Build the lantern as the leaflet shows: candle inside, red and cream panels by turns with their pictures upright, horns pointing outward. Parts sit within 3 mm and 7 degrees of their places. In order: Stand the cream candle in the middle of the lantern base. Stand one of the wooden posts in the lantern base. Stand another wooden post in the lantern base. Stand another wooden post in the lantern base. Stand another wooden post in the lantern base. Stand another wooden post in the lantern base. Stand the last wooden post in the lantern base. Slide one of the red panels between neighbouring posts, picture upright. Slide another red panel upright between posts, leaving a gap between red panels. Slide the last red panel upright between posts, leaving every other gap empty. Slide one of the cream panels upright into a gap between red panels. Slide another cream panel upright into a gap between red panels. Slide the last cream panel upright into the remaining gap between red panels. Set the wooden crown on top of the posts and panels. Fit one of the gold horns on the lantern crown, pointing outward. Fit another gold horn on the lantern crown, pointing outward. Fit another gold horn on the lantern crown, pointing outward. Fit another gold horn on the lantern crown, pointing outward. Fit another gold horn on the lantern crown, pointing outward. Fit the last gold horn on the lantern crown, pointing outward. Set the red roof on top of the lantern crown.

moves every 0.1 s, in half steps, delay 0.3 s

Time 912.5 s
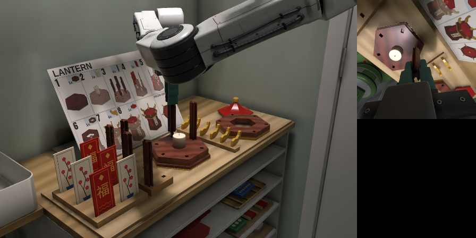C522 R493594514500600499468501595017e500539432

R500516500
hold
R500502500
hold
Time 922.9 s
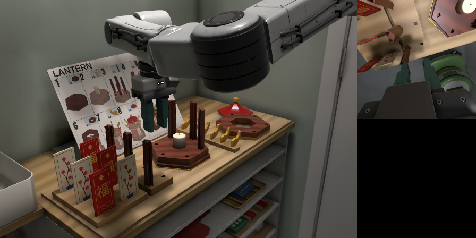C522 R483590454500600500571500571030e519528380

hold
hold
hold
R500518500
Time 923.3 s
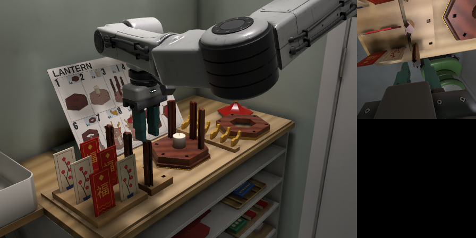C522 R481593451500600500566500575030e521529379

R500536500
R500542500
R500536500500500500470
R502522500
R500508500
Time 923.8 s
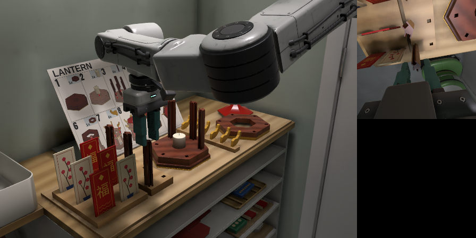C522 R481598451500600500566500575030e522532380

hold
hold
hold
hold
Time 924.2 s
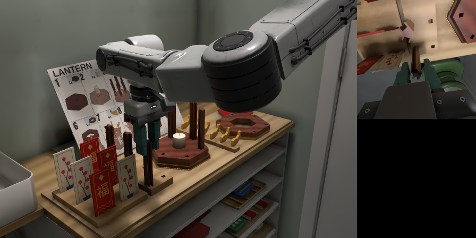C522 R481602451500600500566500575029e522534380

hold
hold
R502484500e496486499
R502468502
R503460504500504500500
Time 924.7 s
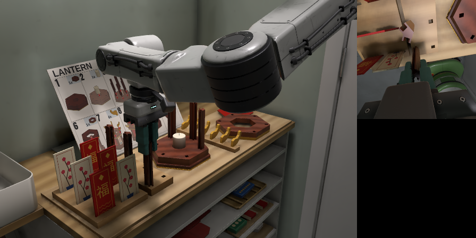C522 R481602451500600500566500575017e522534380

R505462507500512500500
R513470516500530500500
R521478527500550500500
R527484536500568500500e478476514
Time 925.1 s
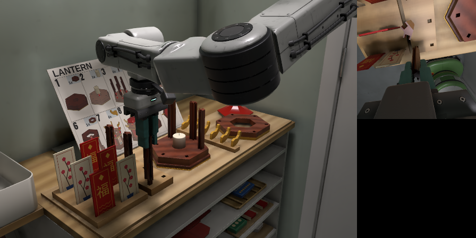C522 R481595452500600500568500574017e521529379

R532486541500578500500e475474519
R534490543500582500500e474478523
R535492544500582500500e474482525
R533494545500582500500e473482529
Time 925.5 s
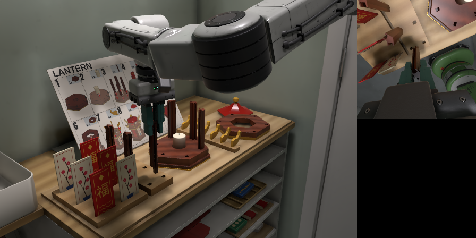C522 R486591458500600500591500541017e516525382

R535496544500582500500
R534498543500584500500
R534498543502584500500
R532500543502582500500
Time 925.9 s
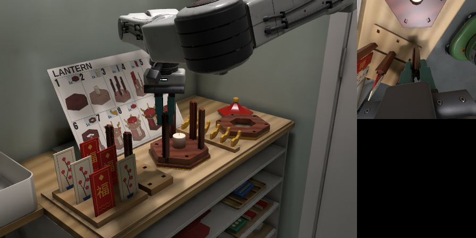C522 R493589468500600500598500480017e510521389

R532502541500578500500
R529504537500568500500e477486539
R524508530500556500500
R516510521500542500500
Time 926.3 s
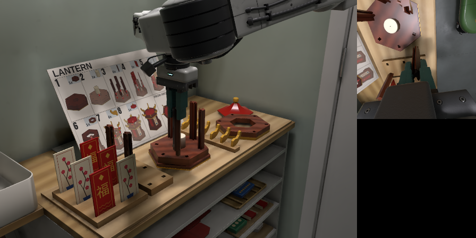C522 R500589477500600500568500427017e505519396

R511510514500528500500
R505506507
R502502502
R500500500500500500500
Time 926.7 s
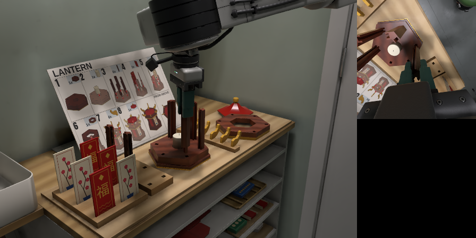C522 R504591483500600500536500407017e502518402

hold
hold
R502504500
R502508498
R500512498
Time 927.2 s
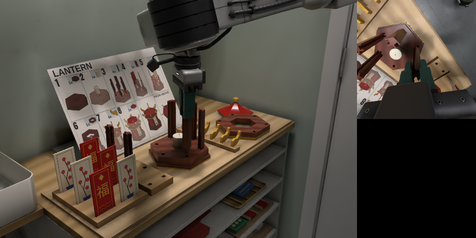C522 R504592483500600500533500406017e502518402

R500514500
R502516500
R502518500
R500520500
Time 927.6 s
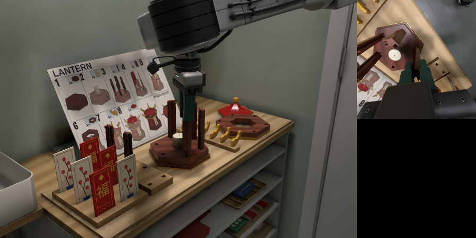C522 R504595483500600500533500406017e502520402

R500518500
hold
hold
R502502500500500500510
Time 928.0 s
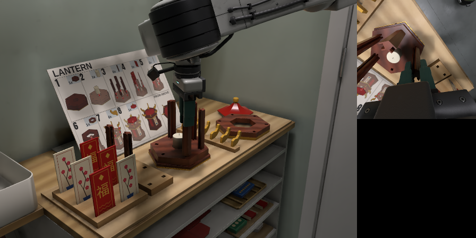C522 R504599483500600500533500406017e503522403

hold
hold
hold
hold
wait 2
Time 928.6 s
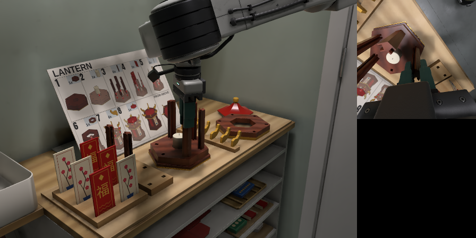C522 R505599483500600500533500406022e503523403

hold
R500480500
R498460500500498500500
R491452496500486500500
R482456489500470500503
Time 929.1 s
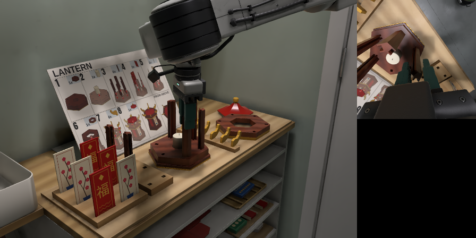C522 R505598483500600500533500406027e503522402

R466470482500448500500e507486480
R455484476500428500500e512498475
R448492473500416500500e514508475
R446496471500412500500e514512477
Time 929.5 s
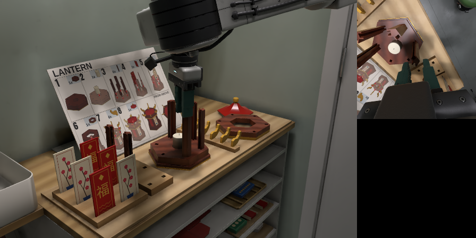C522 R501589481500600500553500415027e503518399

R444498472500410500500e514512477
R444500470500410500500e513514483
R444502470500410500500e512512486
R446504471500412500500e510512488
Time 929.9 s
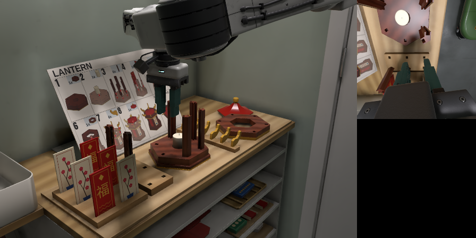C522 R489588475500600500593500465030e506520394

R446506471500412500500e509514492
R446508471500414500500e507516495
R453510474500424500500e506514497
R462510479498436500500
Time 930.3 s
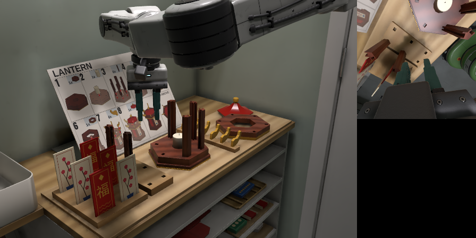C522 R477589468500600500595500530030e509523392

R473512485498454502500
R482516491500470502500
R491510496500486500500
R498502498500496500500
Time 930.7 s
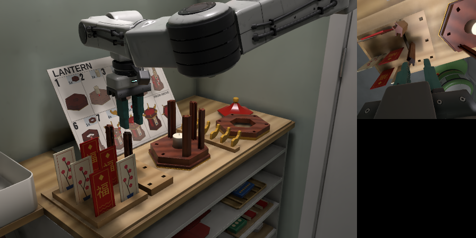C522 R469591463500600500571500571030e510526392

hold
hold
R500518500
R500536500
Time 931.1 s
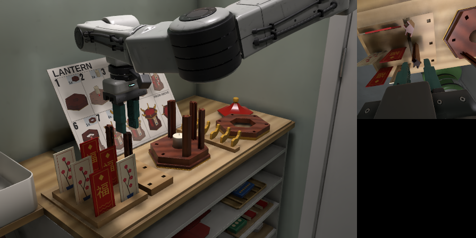C522 R468593462500600500566500575030e510527392

R500542502
R500536500500500500470
R500522500
R500510500
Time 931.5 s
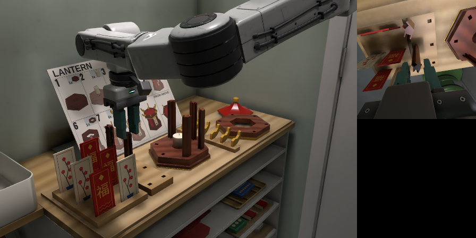C522 R468599463500600500566500575030e511530393

hold
hold
hold
hold
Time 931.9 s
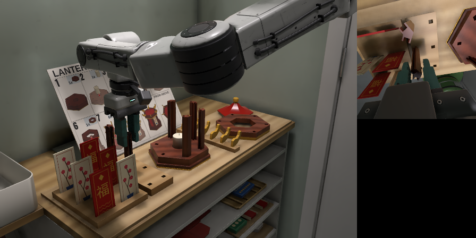C522 R467602463500600500566500575019e511532393

hold
R502496500
R502484500
R500470502e493478497
R501460504500494500500
R504460509500486500500
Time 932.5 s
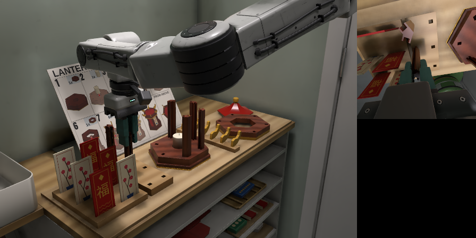C522 R468601463500600500566500575017e511532393

R510468521500468500500
R514478532500450500500
R518486543500434500500
R521488549500424500500e486512533
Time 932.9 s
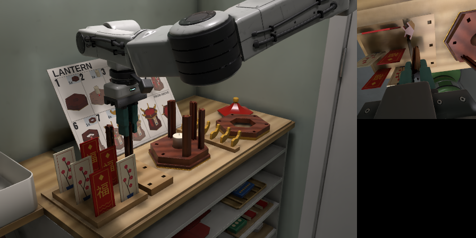C522 R468593464500600500560500580017e509528393

R524490553500418500500e486512535
R524492555500416500500e487516539
R524494555500416500500e490522543
R522496553500416500500e491524542
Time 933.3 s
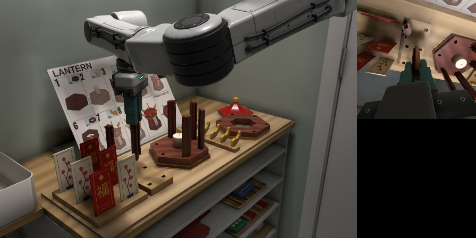C522 R472590474500600500513500599017e507531400

R522498553502416500500e494524544
R524498553502416500500e494524544
R522500553500418500500e496528547
R522504551500420500500e498528547
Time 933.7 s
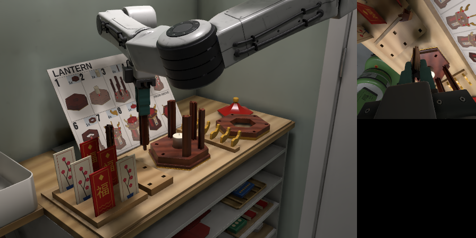C522 R476589485500600500452500588017e504535409

R518506545500430500500e499522541
R517506538500442500500e500520535
R513510526500458500500e502516524
R509510517500472500500
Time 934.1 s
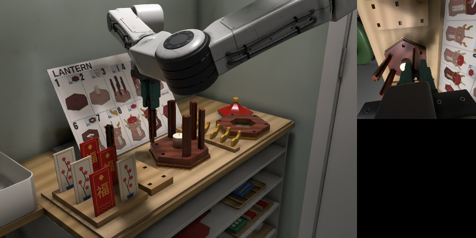C522 R481590497500600500411500546017e504541419

R503506508
R500502502500496502500
hold
R500500500500500500500
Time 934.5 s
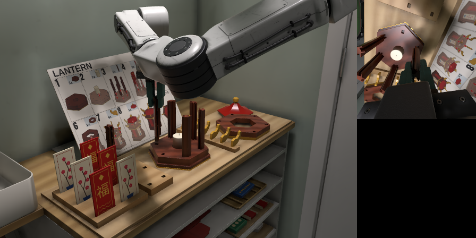C522 R483592502500600500402500519017e504544423

hold
hold
R500502498
R500506498
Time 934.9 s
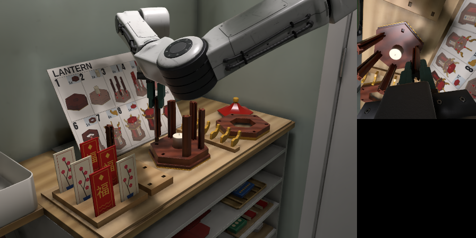C522 R483592502500600500402500519017e504544423

R500512500
R500514500
R500518500
R500520500
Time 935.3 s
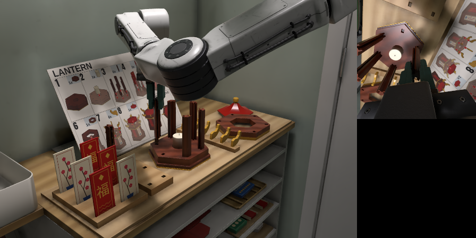C522 R483594502500600500402500519017e504544422

R500520500
R502516500
R502508500
hold
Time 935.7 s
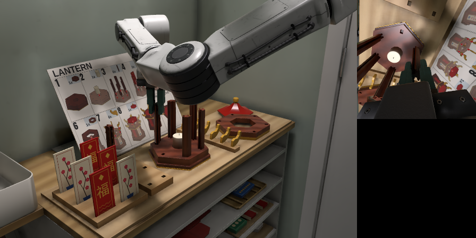C522 R483598502500600500402500519017e506546423

hold
R500500500500500498510
hold
R502500500500500500500
hold
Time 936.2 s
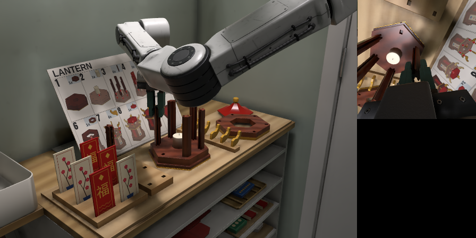C522 R483599502500600500402500519017e506547423

hold
hold
hold
hold
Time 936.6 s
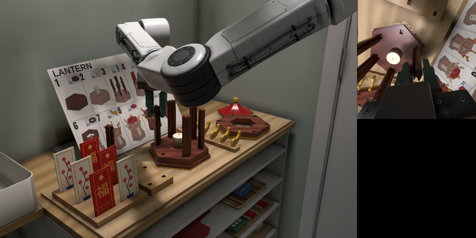C522 R483599502500600500402500519027e506547423

R500480500
R498462498500502500500
R493454493500514500500e484468493
R485456486500530500503
R475468476500554500500
R465482466500574500500
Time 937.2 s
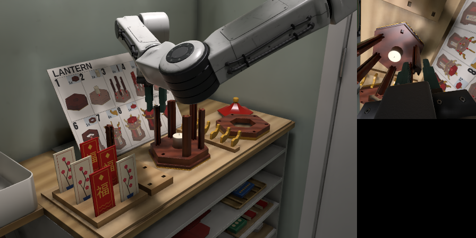C522 R482593501500600500403500523027e504544422

R458492461500584500500e492464469
R456496461500588500500
R456498461500590500500
R458500459500590500500
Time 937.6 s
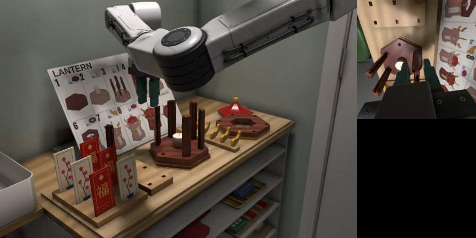C522 R476588494500600500425500567030e502536416

R458500459500590500500e498472476
R458502461500590500500e496470480
R456506461500590500500e499476482
R458508461500588500500
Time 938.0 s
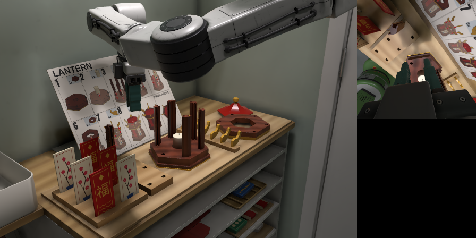C522 R466588486500600500483500599030e502531411

R463510464500578500500
R468512471500566502500
R478514480500548502500
R487514486500530500500
